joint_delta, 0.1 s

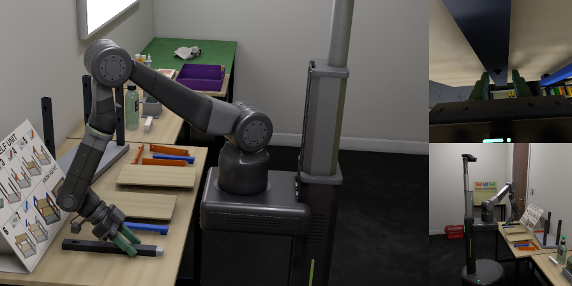R joints -28 68 86 21 68 13, 345 170 799, -71 0 -70, 0 -100 0, 42. Torso joints 525. Base. Camera 36 1530 1669, 7 -92 -37, -100 -8 3

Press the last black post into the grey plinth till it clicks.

R500500500500500500460
